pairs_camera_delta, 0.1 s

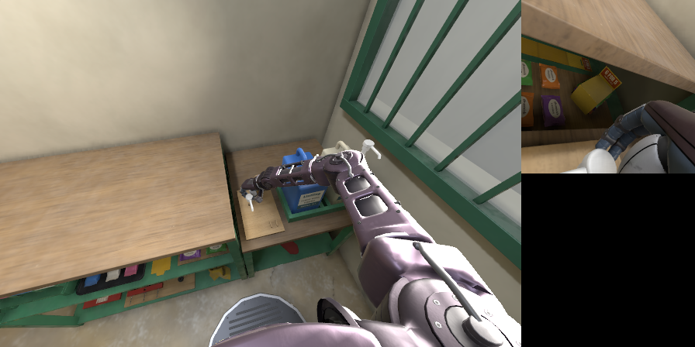R -50 102 772, 0 66 75, -85 -39 34, 25, tips 13 20 104, 21 58 105, 6 58 105, -8 33 49, -18 33 44. Base. Head -14 49. Camera 736, 0 -66 -75

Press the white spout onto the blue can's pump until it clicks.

position x=+12 y=-36 z=-44 rotation rx=-0.1 ry=+0.0 rz=+0.0 grip=-15 thumb thumb_x=+2 thumb_y=+22 thumb_z=-7 index index_x=-2 index_y=-11 index_z=-3 middle middle_x=+0 middle_y=-11 middle_z=-3 ring ring_x=-1 ring_y=+1 ring_z=-2 little little_x=+0 little_y=+1 little_z=-1 | base forward=+0 left=+0 turn_left=+0.0
